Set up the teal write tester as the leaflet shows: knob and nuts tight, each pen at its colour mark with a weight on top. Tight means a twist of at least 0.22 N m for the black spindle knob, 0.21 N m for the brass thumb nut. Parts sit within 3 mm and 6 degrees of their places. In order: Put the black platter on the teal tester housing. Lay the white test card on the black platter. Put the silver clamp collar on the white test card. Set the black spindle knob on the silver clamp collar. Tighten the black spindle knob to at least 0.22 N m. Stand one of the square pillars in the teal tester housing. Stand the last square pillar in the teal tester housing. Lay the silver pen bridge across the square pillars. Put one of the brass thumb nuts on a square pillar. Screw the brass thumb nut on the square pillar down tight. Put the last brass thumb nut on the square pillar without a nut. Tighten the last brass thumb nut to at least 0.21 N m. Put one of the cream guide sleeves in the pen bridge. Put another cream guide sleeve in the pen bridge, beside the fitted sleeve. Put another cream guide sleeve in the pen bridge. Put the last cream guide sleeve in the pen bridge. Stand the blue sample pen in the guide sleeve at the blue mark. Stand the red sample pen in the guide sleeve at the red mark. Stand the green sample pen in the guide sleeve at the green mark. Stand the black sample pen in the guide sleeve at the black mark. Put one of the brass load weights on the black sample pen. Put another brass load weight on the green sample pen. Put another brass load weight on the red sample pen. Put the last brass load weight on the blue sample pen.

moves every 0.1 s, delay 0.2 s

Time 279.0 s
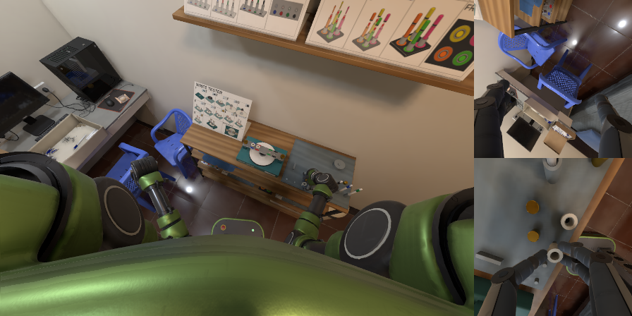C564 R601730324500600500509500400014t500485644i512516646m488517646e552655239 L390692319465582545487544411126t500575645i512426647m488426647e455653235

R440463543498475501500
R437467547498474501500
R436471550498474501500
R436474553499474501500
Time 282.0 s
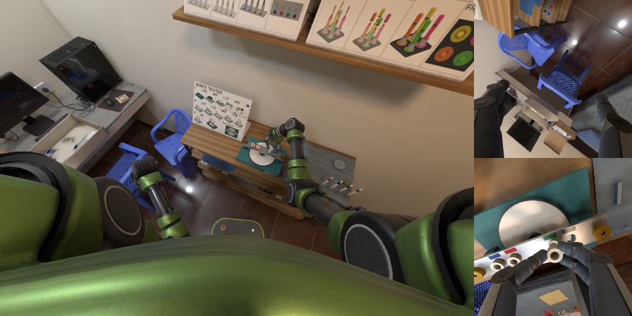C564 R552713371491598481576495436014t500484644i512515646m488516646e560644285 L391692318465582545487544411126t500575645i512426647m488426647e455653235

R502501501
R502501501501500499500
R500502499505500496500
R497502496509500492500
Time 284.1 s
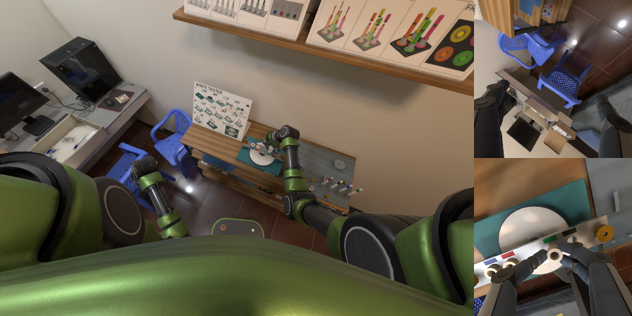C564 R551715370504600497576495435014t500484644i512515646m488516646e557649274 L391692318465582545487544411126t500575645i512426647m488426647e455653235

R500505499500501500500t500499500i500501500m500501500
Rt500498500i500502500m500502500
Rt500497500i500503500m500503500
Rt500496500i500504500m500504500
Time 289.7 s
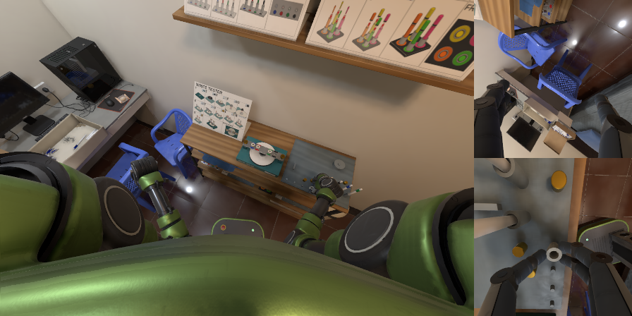C564 R614737317500600500468500405016t500483645i512516646m488516646e553655240 L391692319465582545487544411126t500575645i512426647m488426647e455653235

R500493499t500511496i500490497
R499482499t500510496
R493470505500498500500m500490496
R482461515500494500500
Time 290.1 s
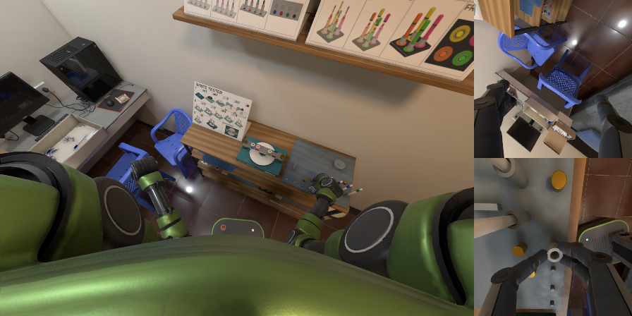C564 R614735317499600500468500405014t500484644i512516646m488516646e552655239 L390692318465582545487544411126t500575645i512426647m488426647e455653235

R469457527500490500500
R457458536500486501500
R450461543500484501500
R446464546499483501500
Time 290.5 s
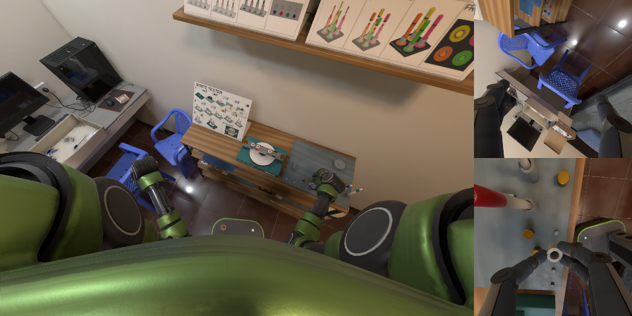C564 R606722324500600500478500403014t500484644i512515646m488516646e552655238 L391692319465582545487544411126t500575645i512426647m488426647e455653235

R444467547499483501500
R443469548500483501500
R442473549500483502500
R441477551500484502500
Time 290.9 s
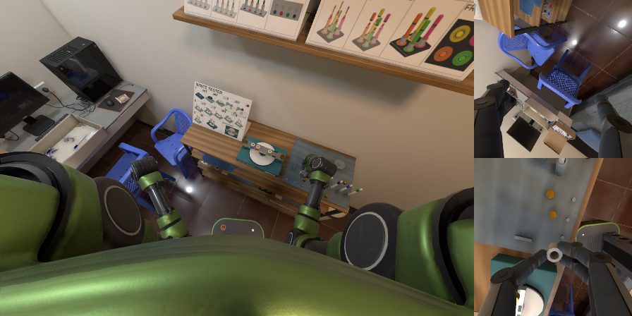C564 R588710340500600499497499400014t500484644i512515646m488516646e555655243 L391692318465582545487544411126t500575645i512426647m488426647e455653235

R442486551499485501500
R444499549498486500500
R452510543498489500500
R463517534499493499500
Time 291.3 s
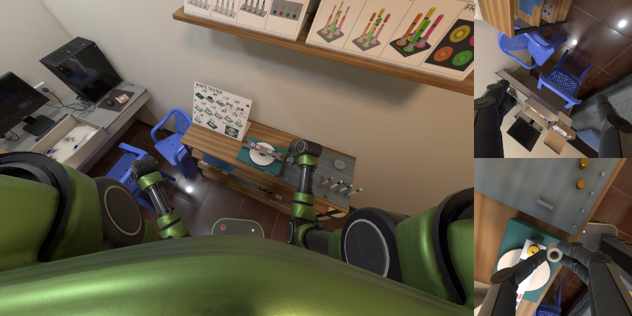C564 R571705355500600497513498401014t500484644i512515646m488516646e557654256 L391692318465582545487544411126t500575645i512426647m488426647e455653235

R477517523499497499500
hold
R496504503
R499500500
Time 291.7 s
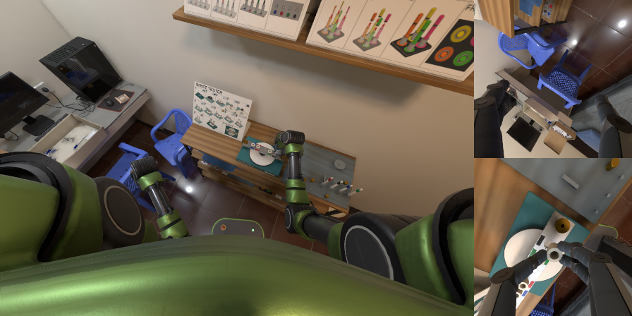C564 R560710366501600495521495402014t500484644i512515646m488516646e557652265 L391692318465582545487544411126t500575645i512426647m488426647e455653235

hold
Rt500510497m500491497
hold
hold
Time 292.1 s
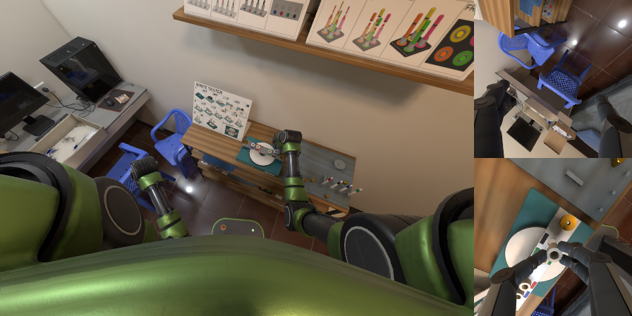C564 R559711366501600495521495402014t500484644i512515646m488516646e557652266 L391692318465582545487544411126t500575645i512426647m488426647e455653235

Ri500491496
Rt500509497i500492497
Rm500492498
hold
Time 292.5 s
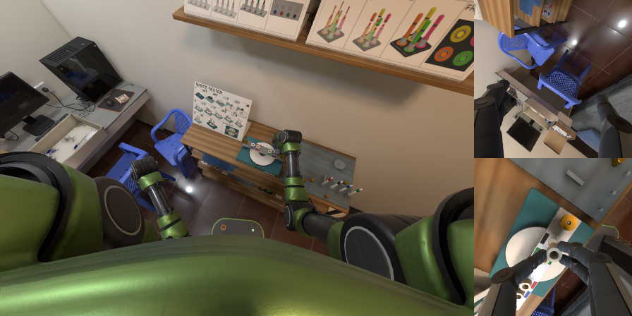C564 R559711366501600495521495402015t500483645i512515646m488515646e557652266 L391692318465582545487544411126t500575645i512426647m488426647e455653235

Rt500508497i500493497m500493498
R501500499500500502500
R502501500500500506500
R504502500500500510500i500493498
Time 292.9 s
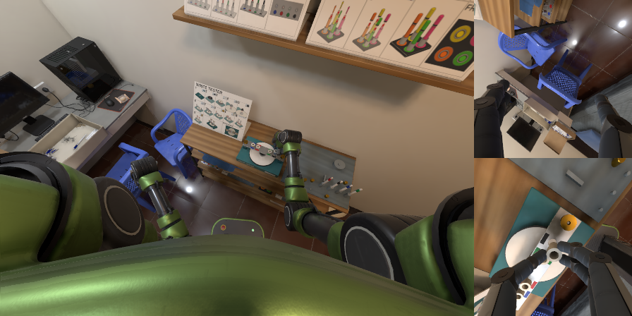C564 R559711366501600495521495402015t500483645i512515646m488515646e557652266 L391692318465582545487544411126t500575645i512426647m488426647e455653235

R505502500500501512500
R505503500499500512500
R505503500499500511500
R504504500499500509500
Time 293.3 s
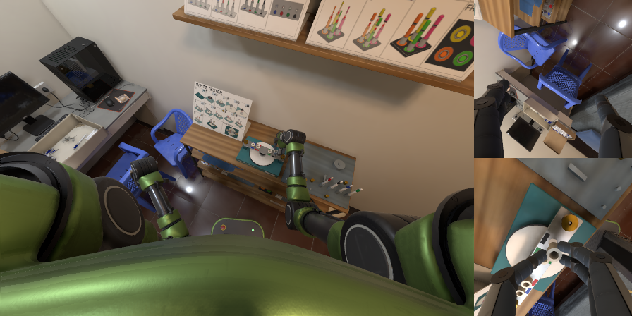C564 R560712367490599495521497402015t500483645i512515646m488516646e559652267 L391692318465582545487544411126t500575645i512426647m488426647e455653235

R503504499499500506500
R502504499
R502503499
R503502500t500507498
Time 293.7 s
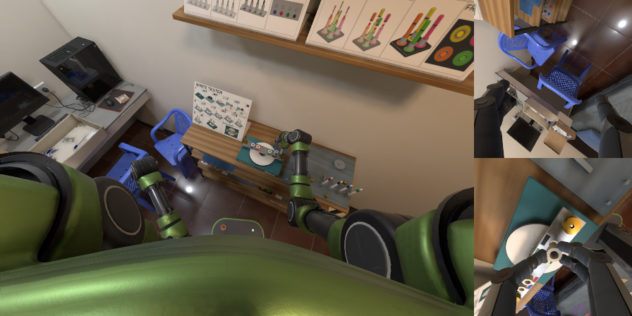C564 R561713367480598493521498402015t500483645i512515646m488516646e560651268 L391692318465582545487544411126t500575645i512426647m488426647e455653235

R503501500
R501501499501500497500
R498502498502500492500i500494498m500494498
R495503498503500487500
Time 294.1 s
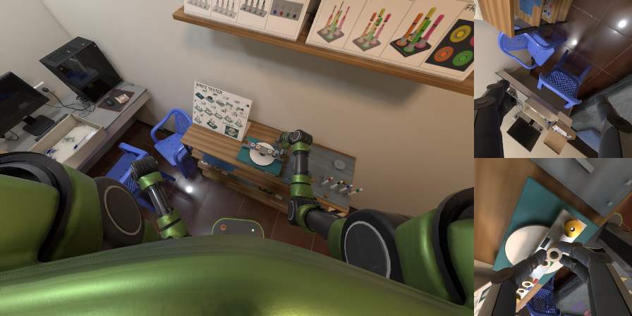C564 R562714367480598493521497402015t500483645i512515646m488515646e560651269 L391692318465582545487544411126t500575645i512426647m488426647e455653235

R492503497503500484500t500507498
R493502498503500485500t500506498
R495501498502500490500
Ri500495498
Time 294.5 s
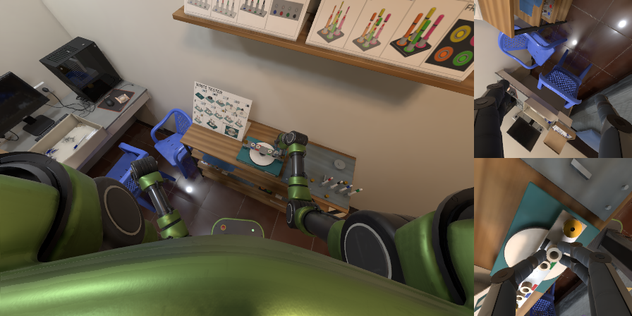C564 R560715367497600496521497402015t500483645i512515646m488515646e558652266 L391692318465582545487544411126t500575645i512426647m488426647e455653235

R500499499m500495498
hold
hold
R500504499
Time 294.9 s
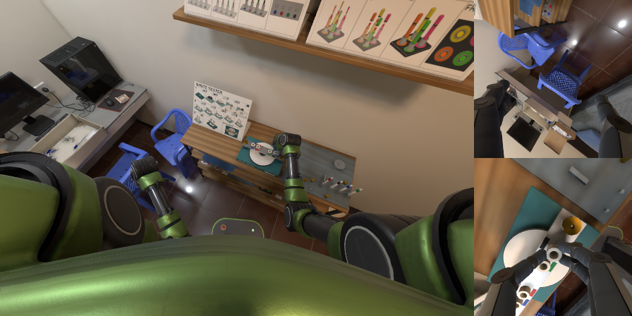C564 R560715367501600497521497402015t500483645i512515646m488515646e557652265 L391692318465582545487544411126t500575645i512426647m488426647e455653235

R500508499t500505498i500496498
R500508499500501500500t500502500i500499500m500498500
Rt500499500i500501500m500501500
Rt500498500i500502500m500502500
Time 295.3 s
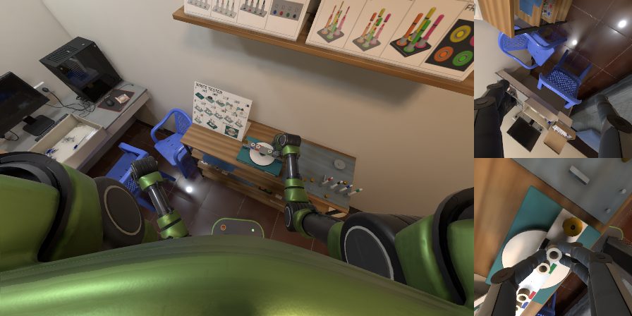C564 R560717367501600497520497402016t500482645i512515646m488516646e557652265 L391692318465582545487544411126t500575645i512426647m488426647e455653235

R500500499t500497500i500503500m500504500
Rt500496500i500504500m500505500
Rt500491500i500508500m500508500
Rt500490500
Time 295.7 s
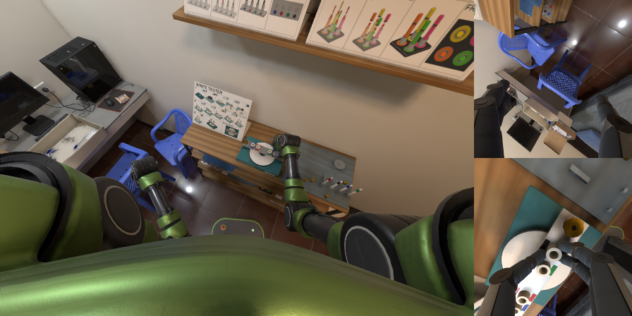C564 R560718367501600497520497402022t500480645i512518646m488519647e557652265 L391692318465582545487544411126t500575645i512426647m488426647e455653235

Rt500491500
Rt500494500
hold
Rt500499500i500501500
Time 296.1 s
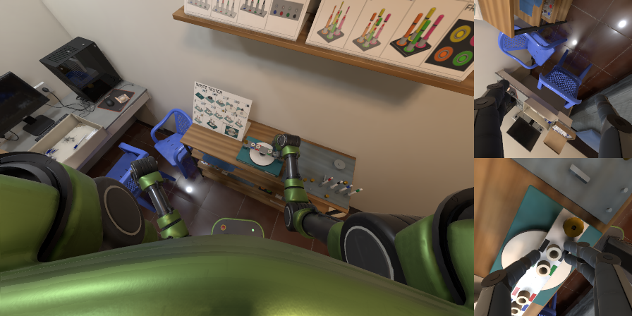C564 R560718367501600497520497402038t500470645i512525646m488525647e557652265 L391692318465582545487544411126t500575645i512426647m488426647e455653235

R500493499t500503500
R501480499501500500500t500504500
R507472493502496498500t500504500i500495500m500495500
R519471485505489495500t500505500
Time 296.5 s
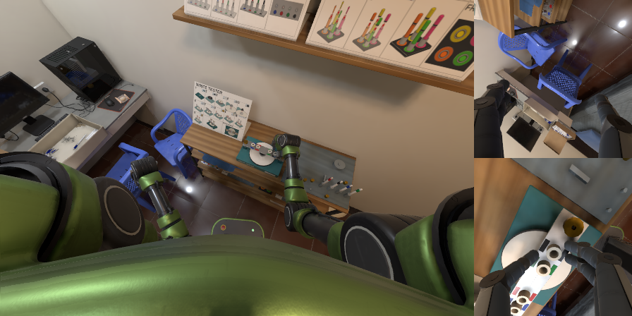C564 R560714367501600498520498402037t500472645i512526646m488525647e557652265 L391692318465582545487544411126t500575645i512426647m488426647e455653235

R533480473508481491500t500504500m500495500
R546490462512473488500t500504500i500497500
R554499454514469486500t500501500i500499500
R557505452516468486500t500507498i500494499m500494499
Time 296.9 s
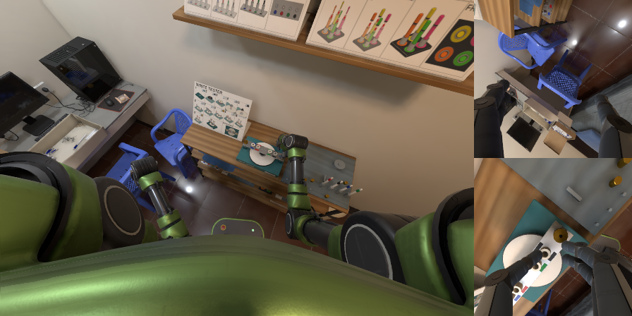C564 R569708360509599506537503407028t500476645i512521646m488520646e557654254 L391692318465582545487544411126t500575645i512426647m488426647e455653235

R556508453517470486500t500502500i500499500m500499500
R555510454517472487500t500507499i500495499m500495499
R554510455518474488500t500499501i500502500m500503500
R553510455520475489500i500502501
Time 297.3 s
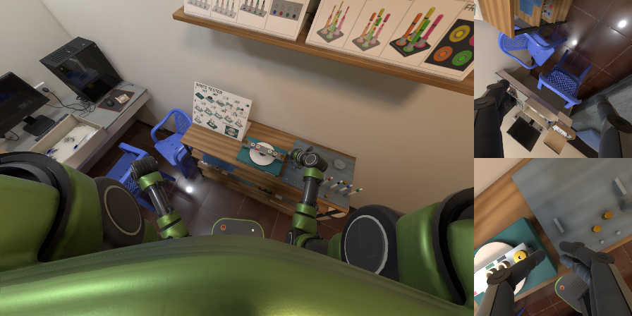C564 R588711345517594529568510427020t500480645i512518646m488517646e553655238 L390692319465582545487544411126t500575645i512426647m488426647e455653235

R551510454522478489500i500503501m500503501
R549510452523481488500
R548509451525486486500
R548509449528492483500
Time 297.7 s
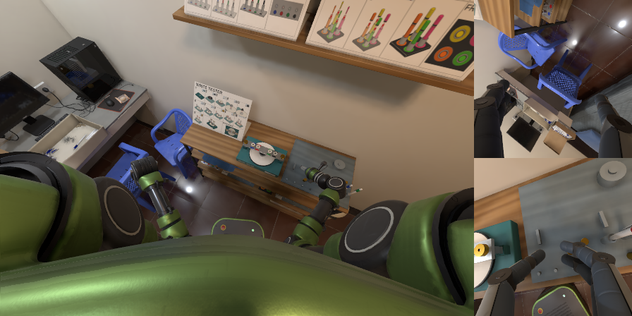C564 R607714328517579559587516454023t500479645i512519647m488520647e547655235 L391692319465582545487544411126t500575645i512426647m488426647e455653235

R552508450531498479500
R559508453533505475500
R565507458534510473500
R567506465532513474500
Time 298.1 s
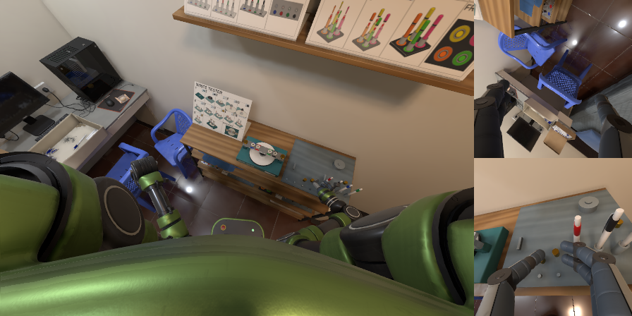C564 R623716314528552581591511461023t500479645i512520647m488520647e548655240 L391692319465582545487544411126t500575645i512426647m488426647e455653235

R563505472528514477500
R554503481522513482500
R539501488514510487500
R521500494507506493500
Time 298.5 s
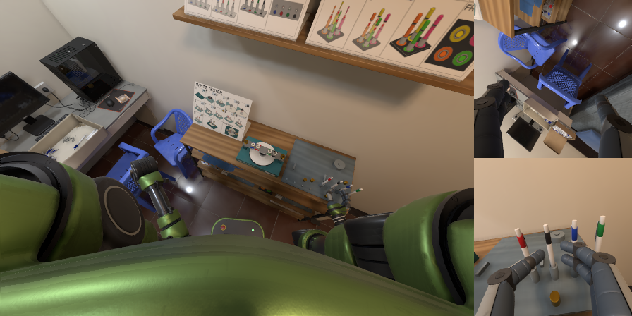C564 R644717304549512586587503450023t500479645i512520647m488520647e567654243 L390692319465582545487544411126t500575645i512426647m488426647e454653235

hold
hold
hold
hold
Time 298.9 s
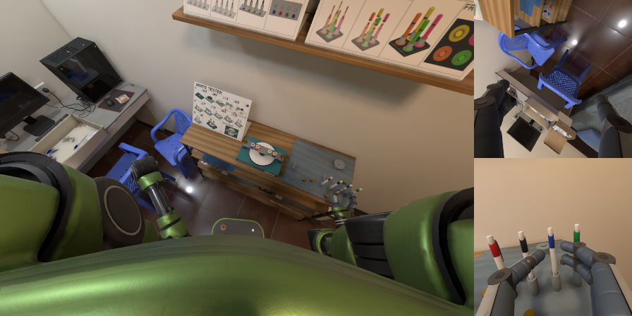C564 R649717303554503584584501446023t500479645i512520647m488520647e574653244 L390692319465582545487544411126t500575645i512426647m488426647e454653235

hold
hold
hold
hold
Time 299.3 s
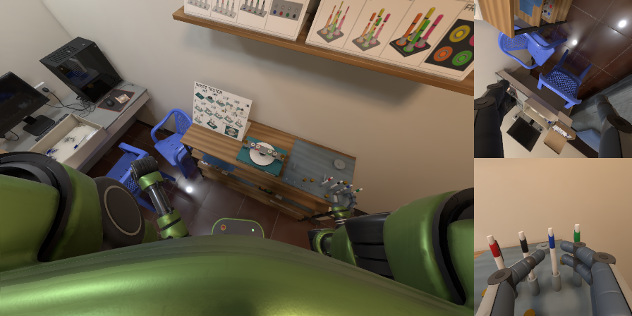C564 R650717303554504584584501446023t500479645i512520647m488520647e574653244 L390692319465582545487544411126t500575645i512426647m488426647e454653235

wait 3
R503500507501500499500
R507500515m500499500
R511500520t500503499i500497499m500497499
R511500520t500503500i500496500m500496500
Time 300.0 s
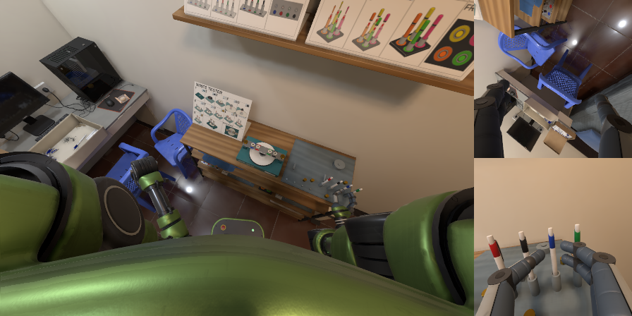C564 R650717304554503584584501446023t500479645i512520647m488520647e577653244 L391692319465582545487544411126t500575645i512426647m488426647e455653235

R508500513500501500500t500504500i500495500m500495500
Rt500503500i500496500m500495500
Rt500504500i500495500m500495500
R499499500t500504500i500495500m500495500
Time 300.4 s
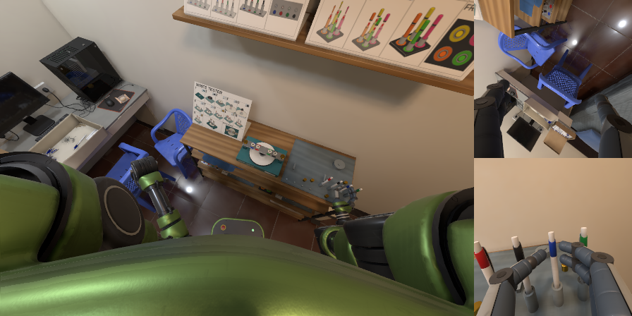C564 R653717310555503584584500445015t500483645i512515647m488515647e581651246 L390692318465582545487544411126t500575645i512426647m488426647e454653235

hold
Rt500504500
Rt500508497i500494497m500493497
Rt500516492i500488494m500487494
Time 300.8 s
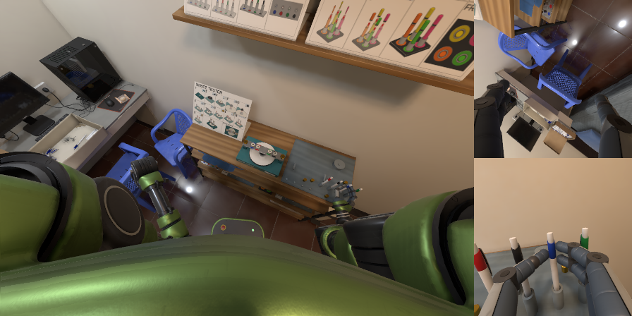C564 R654717311555503584584500445009t500486645i512512647m488512647e581651246 L390692319465582545487544411126t500575645i512426647m488426647e455653235

R500492499i500487494m500486493
R500480499t500514493i500488495m500487494
R499467500500500499500
R497458503500498498500t500515493i500487495m500486494
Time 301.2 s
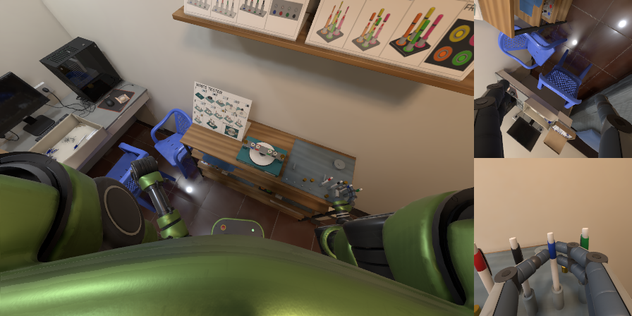C564 R654716311555503584584500445006t500488644i512510646m488511646e578652246 L390692319465582545487544411126t500575645i512426647m488426647e454653235

R491456514500490494500t500516493
R483461530498478486500
R474470546497467479500
R469478556496459473500t500515493
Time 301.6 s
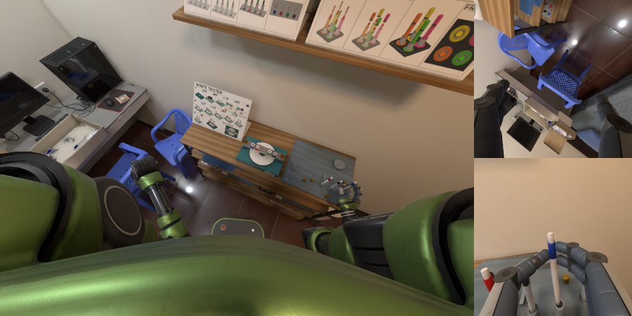C564 R652703313550501587587497451005t500488644i512510646m488510646e570654245 L391692319465582545487544411126t500575645i512426647m488426647e455653235

R465486560495455470500
R464491559496454468500
R464496554497454467500
R464500547498453467500
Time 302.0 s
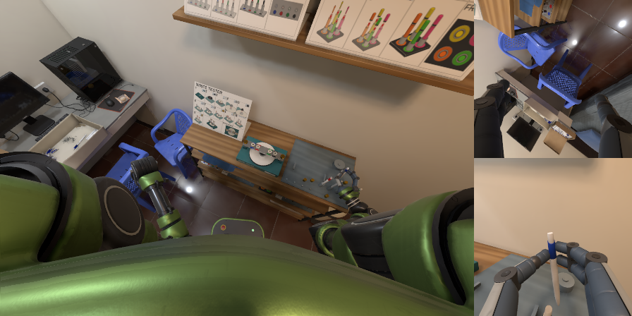C564 R639696334500498600593462500005t500488644i512510646m488510646e584650253 L390692319465582545487544411126t500575645i512426647m488426647e454653235

R465502540498452468500
R465503533497451470500
R465502526496450472500
R465501520494450473500
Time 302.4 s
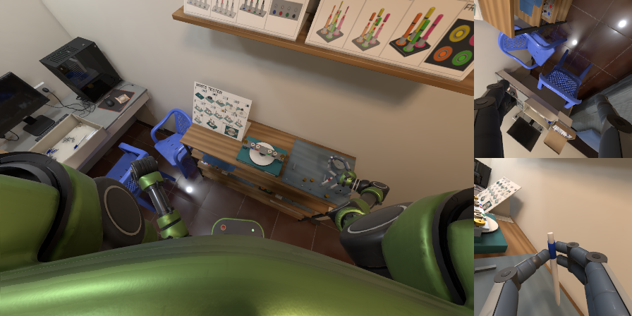C564 R628697348455507589566436539005t500488644i512510646m488510646e601639270 L390692318465582545487544411126t500575645i512426647m488426647e454653235

R465499516493450474500
R464497514492450474500
R464495512492450474500
R463494511492450474500
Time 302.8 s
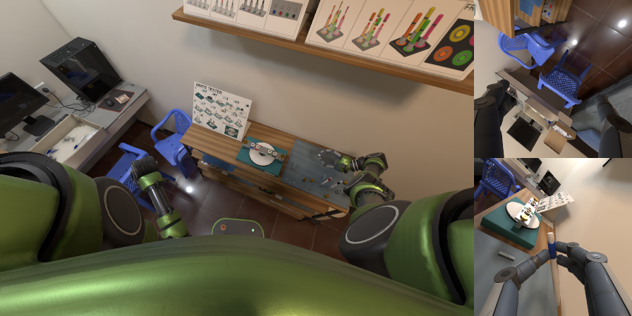C564 R616698354419532550513426566005t500488644i512510646m488510646e606624290 L390692318465582545487544411126t500575645i512426647m488426647e454653235

R462493510492450475500
R462492510491449476500
R461492509490449476500
R460490509490450476500
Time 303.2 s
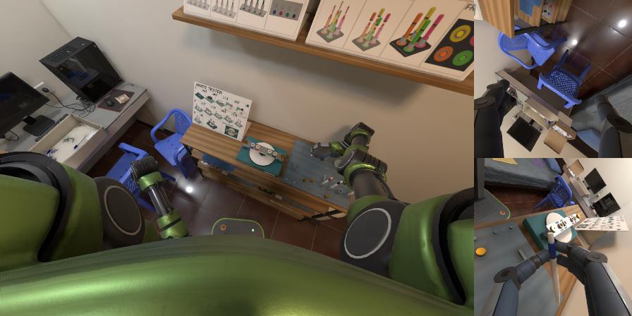C564 R602698357421561490447440560005t500488644i512510646m488510646e594619305 L390692318465582545487544411126t500575645i512426647m488426647e454653235

R458489508489450476500
R457488508489450476500
R456488508489450476500
R456488508489451475500
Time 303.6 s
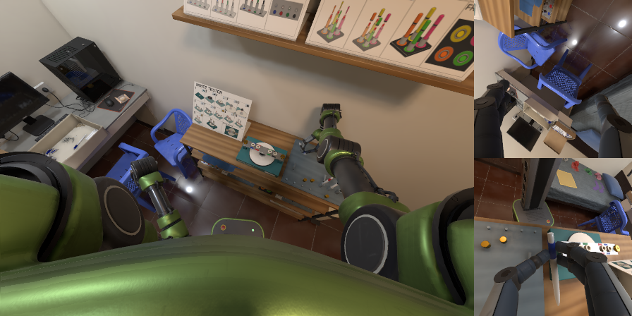C564 R590695359460574446408466521005t500488644i512510646m488510646e575618314 L390692318465582545487544411126t500575645i512426647m488426647e455653234

R455488508489451475500
R455489508489451475500
R454490509490450475500
R454491509491450476500
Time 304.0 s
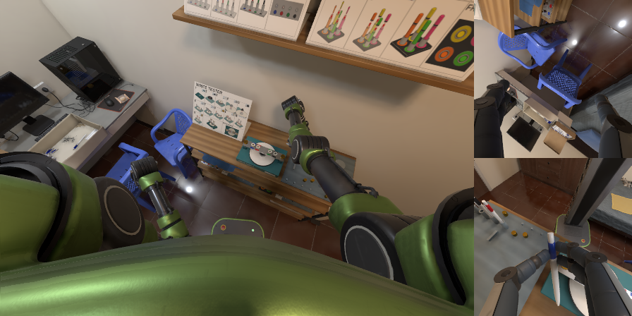C564 R577691362518569430405493469005t500488644i512510646m488510646e553621315 L391692318465582545487544411126t500575645i512426647m488426647e455653234

R454491510493450476500
R454492510494450476500
R454493510495449476500
R454494511496449476500
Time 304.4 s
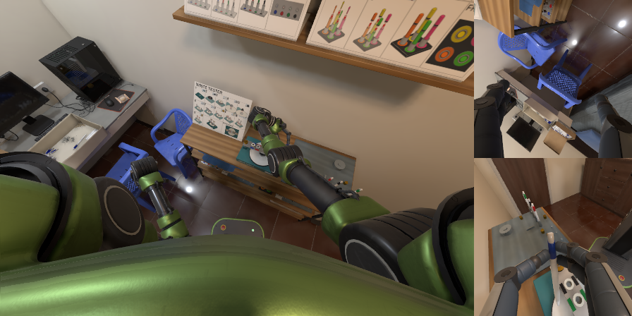C564 R565688366566553446433509426005t500488644i512510646m488510646e536630303 L391692318465582545487544411126t500575645i512426647m488426647e455653234

R455494511497448477500
R455494511498448479500
R456495511499447480500
R458494511500447481500t500514494
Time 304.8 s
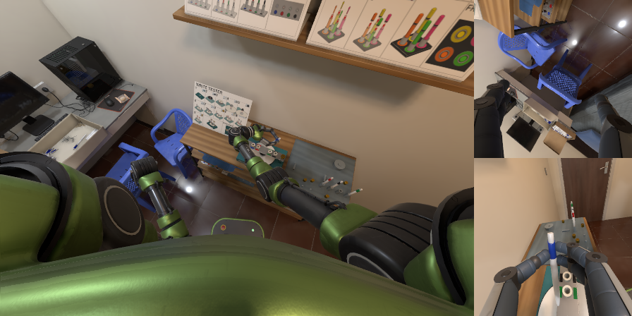C564 R550686372596528494490515402005t500488644i512510646m488510646e533642284 L391692318465582545487544411126t500575645i512426647m488426647e455653235

R459494510500447483500
R461494510499447484500
R465495509498452486500
R473496507498461489500
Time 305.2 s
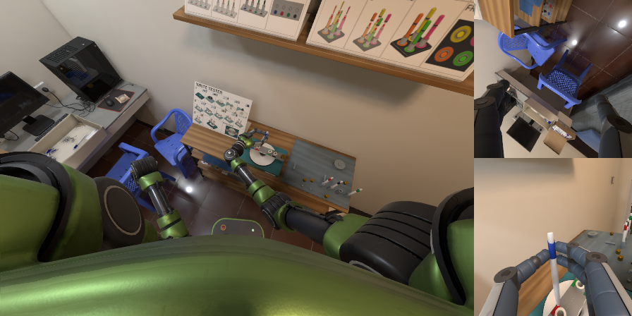C564 R535683378586508551550510414005t500488644i512510646m488510646e542652263 L391692318465582545487544411126t500575645i512426647m488426647e455653235

R482497504498473493500
R492499502498485496500
R498500500499493499500
hold
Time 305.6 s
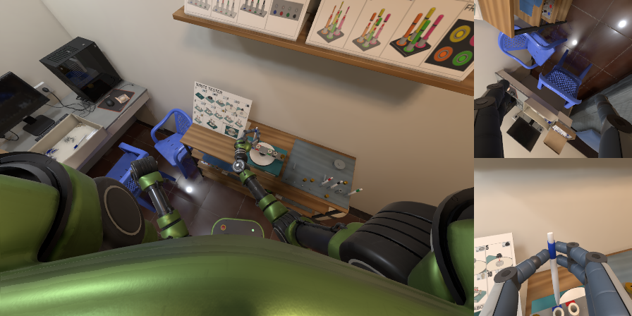C564 R524682381556501583583500444005t500488644i512510646m488510646e548654254 L391692319465582545487544411126t500575645i512426647m488426647e455653235

hold
R502499499
hold
hold
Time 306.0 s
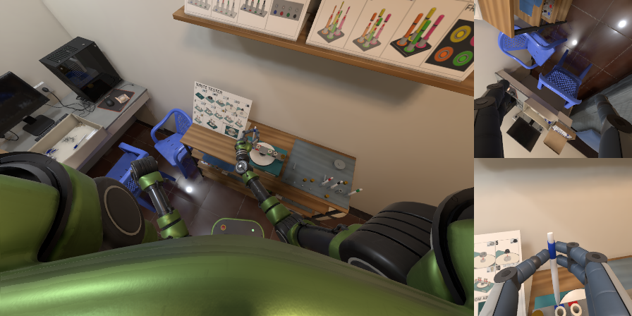C564 R524682381554501584584500446005t500488644i512510646m488510646e549654253 L391692318465582545487544411126t500575645i512426647m488426647e455653235

hold
hold
hold
R501499499
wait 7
R502509499502500499500
R503519500503500498500
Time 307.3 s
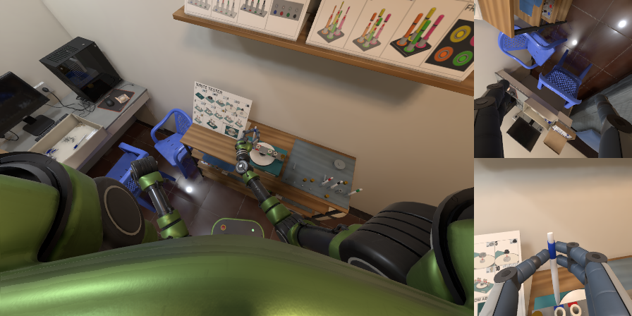C564 R524682381554501584584500446005t500488644i512510646m488510646e549654253 L391692318465582545487544411126t500575645i512426647m488426647e455653235

R503527500503500498500
R502531500
R501533499
R501533498501500500500
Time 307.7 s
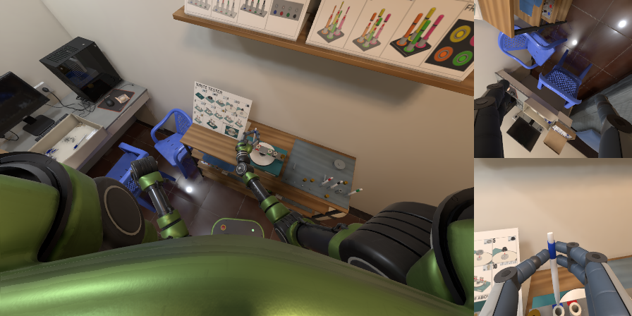C564 R525688381555498584584500445005t500488644i512510646m488510646e547654257 L391692318465582545487544411126t500575645i512426647m488426647e455653235

R501529498
R500525498
R500521498
R499517498
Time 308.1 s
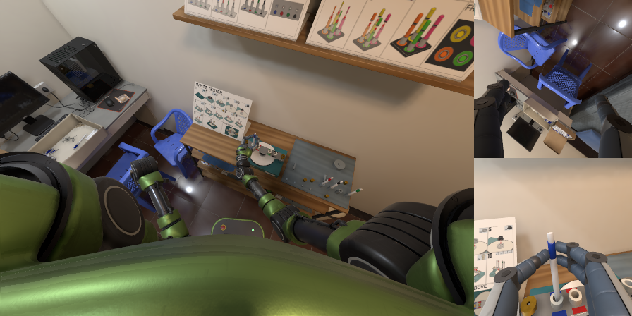C564 R525700381555497584584500445005t500488644i512510646m488510646e544652263 L391692318465582545487544411126t500575645i512426647m488426647e455653235

R500512498
hold
hold
hold
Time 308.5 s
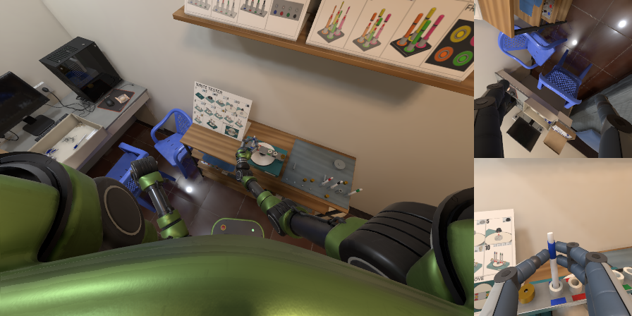C564 R525705381554497584584500445005t500488644i512510646m488510646e542651266 L391692318465582545487544411126t500575645i512426647m488426647e455653235

hold
R500500499
R500501499
R500502499
R500503499t500511496i500490496m500490497
